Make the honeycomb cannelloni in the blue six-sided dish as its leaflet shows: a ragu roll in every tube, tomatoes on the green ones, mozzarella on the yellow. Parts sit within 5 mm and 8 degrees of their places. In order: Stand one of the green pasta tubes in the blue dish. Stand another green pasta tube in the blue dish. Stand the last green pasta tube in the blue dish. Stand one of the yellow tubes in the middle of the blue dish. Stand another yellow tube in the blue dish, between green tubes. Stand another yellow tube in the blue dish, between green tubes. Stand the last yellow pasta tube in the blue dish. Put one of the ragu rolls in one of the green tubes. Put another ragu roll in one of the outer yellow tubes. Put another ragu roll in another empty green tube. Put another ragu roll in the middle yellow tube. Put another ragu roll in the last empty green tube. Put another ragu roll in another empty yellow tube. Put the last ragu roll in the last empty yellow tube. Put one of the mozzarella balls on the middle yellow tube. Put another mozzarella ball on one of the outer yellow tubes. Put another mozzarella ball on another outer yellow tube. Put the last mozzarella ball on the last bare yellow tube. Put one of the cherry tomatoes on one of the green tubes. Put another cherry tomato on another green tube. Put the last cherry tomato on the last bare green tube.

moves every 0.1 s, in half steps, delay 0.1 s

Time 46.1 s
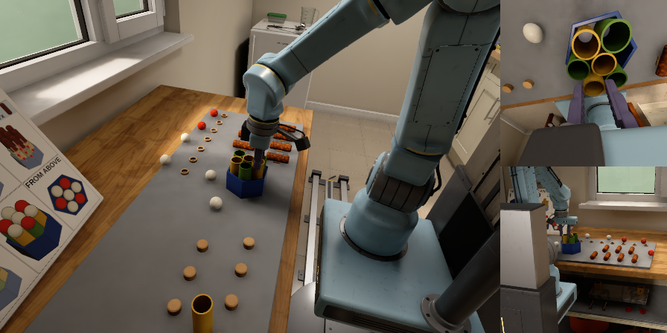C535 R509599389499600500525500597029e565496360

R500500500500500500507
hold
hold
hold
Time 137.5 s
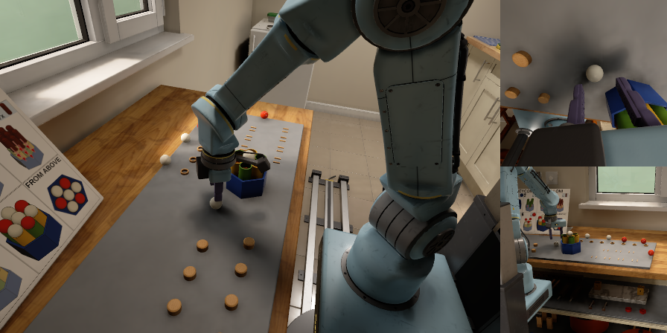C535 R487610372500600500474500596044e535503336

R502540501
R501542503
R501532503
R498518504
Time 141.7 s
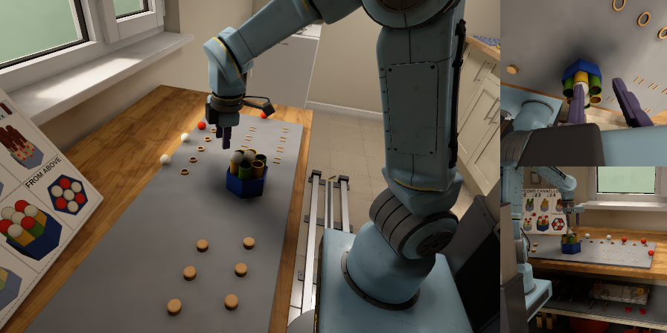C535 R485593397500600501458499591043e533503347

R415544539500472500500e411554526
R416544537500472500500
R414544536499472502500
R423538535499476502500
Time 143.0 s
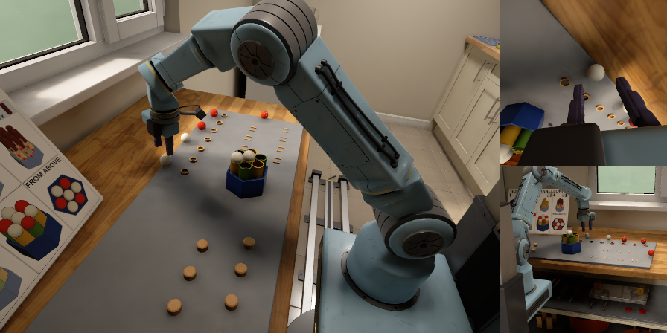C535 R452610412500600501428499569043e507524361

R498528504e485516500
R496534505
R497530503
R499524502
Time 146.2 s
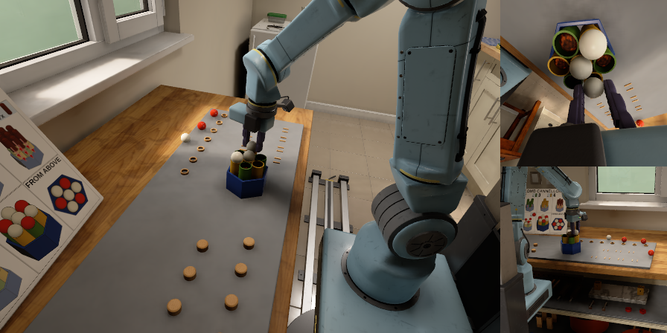C535 R509598403500600500419500558027e551497355

R500500500
hold
hold
hold
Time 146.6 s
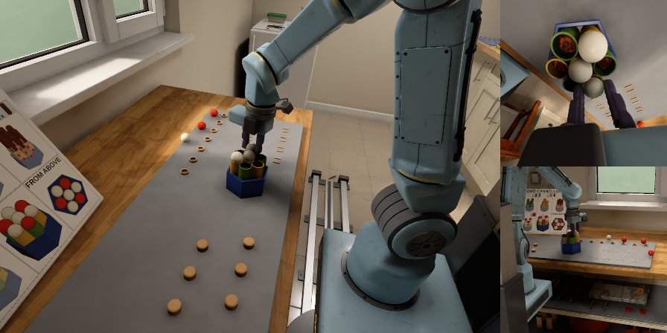C535 R509598403500600500419500558027e551497355

R499502502
R499504502
R499504502
R500504500500500500508
hold
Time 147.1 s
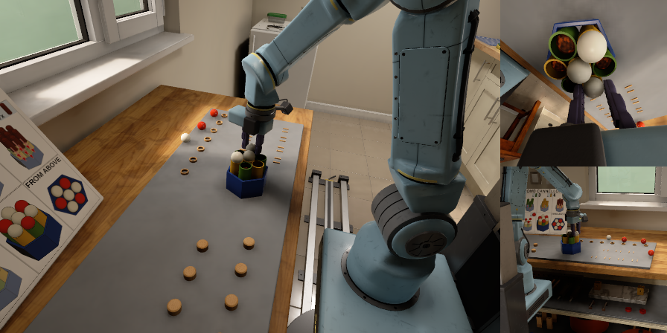C535 R508599403500600500418500558027e550497355

hold
hold
R500496500
R501474498
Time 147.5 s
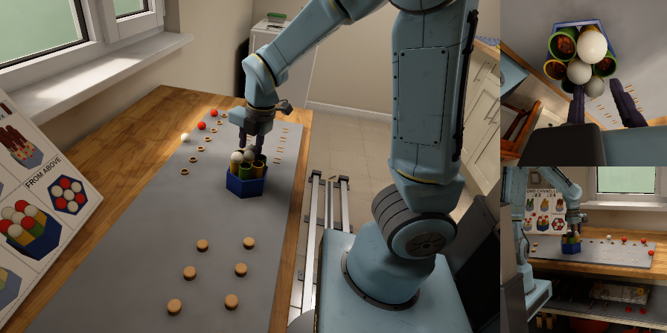C535 R508599403500600500418500558035e550497355

R497452501
R477454519500504500500
R452472539500508500508
R435500553500510500500
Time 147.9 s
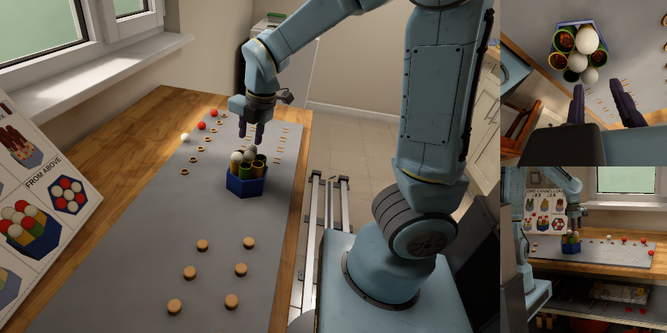C535 R505591406500600500420500560035e550497355

R429524557500510500500e400540522
R423536561500512500500e395548528
R426536560500512500500e408552536
R427536563502512501500e417556539
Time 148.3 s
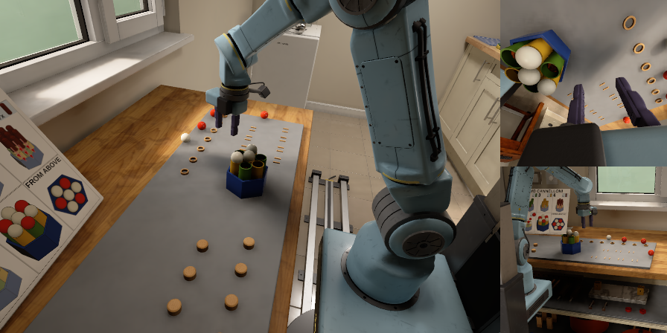C535 R489595419501600500425500566043e528507362

R423538561501512503500e422560542
R426536560499512502500
R426536560500512500500
R432532554502510501500
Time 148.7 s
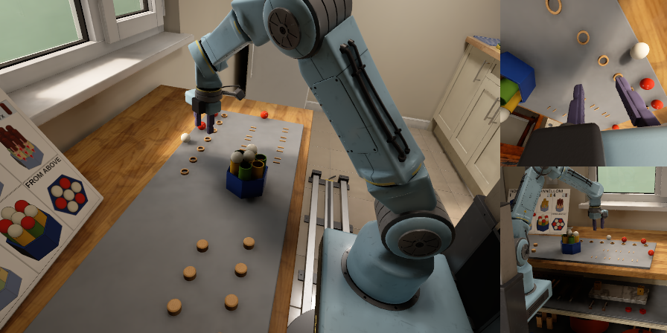C535 R473603432500600500432501573043e512521372

R442528546501508503500
R458520535501506503500
R471514523500504500500
R487506510
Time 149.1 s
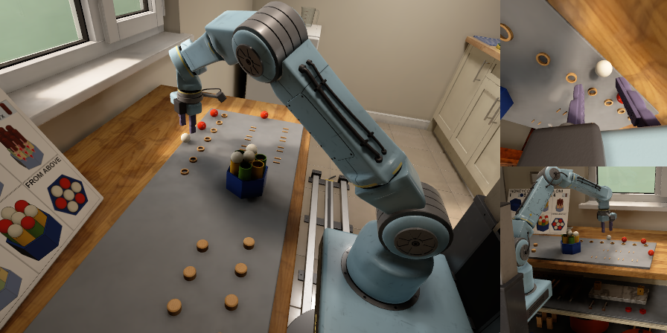C535 R461609441500600500436500577043e506531379

R497502503
hold
hold
hold
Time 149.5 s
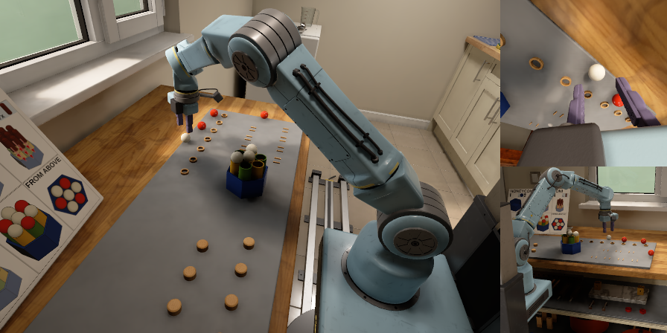C535 R460609442500600500436500577043e505532380

R500514504
R500528506
R498534506e487518501
R499530502
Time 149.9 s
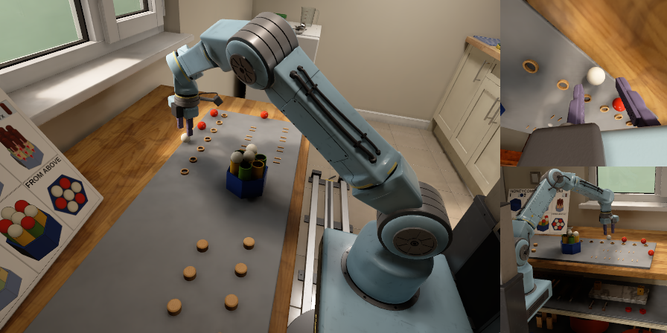C535 R460614443500600500436500577043e504534380

R499526502
R498520504
R497512503
R497504503
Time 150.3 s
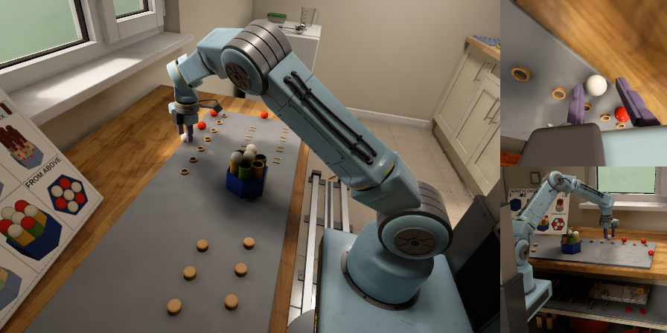C535 R460619444500600500436500577043e502536381

R498500504
hold
hold
R501500498502500501483
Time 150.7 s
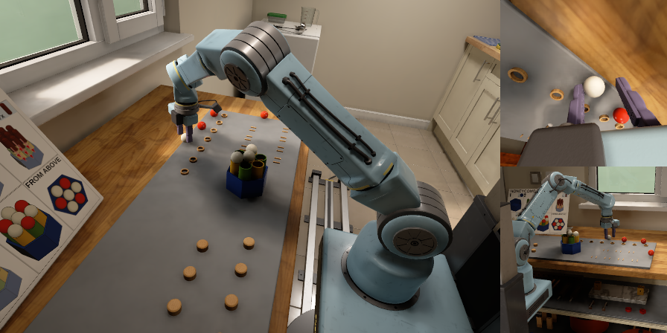C535 R460619444500600500436500577043e502537382

hold
R498500499
hold
R500496500498502499500
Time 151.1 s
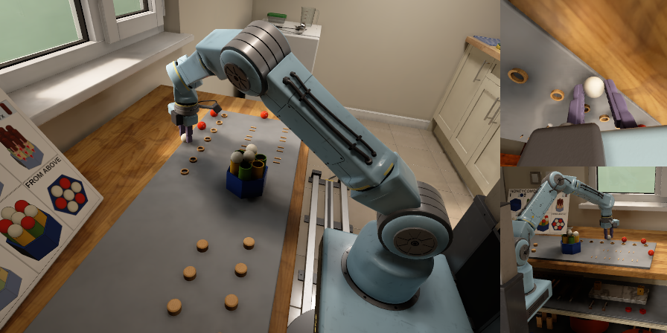C535 R459619444500600501436499577028e502537381

R507478494498504499500
R515462485500508500500
R536456461502518501500
R555460440500530500500
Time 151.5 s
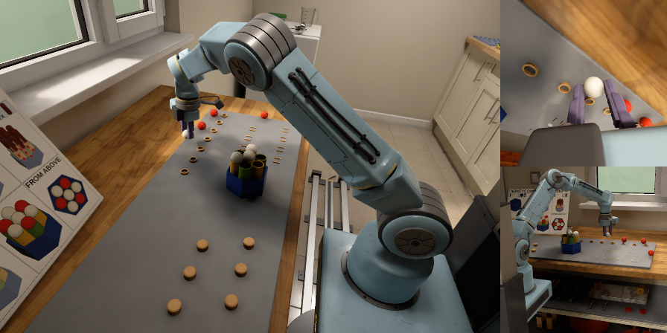C535 R463612440500600501442499582027e505530376

R561462430500534500500e535438430
R560464432500536500500e540444430
R561464430500536500500e545446432
R564462429498536499500e551446434
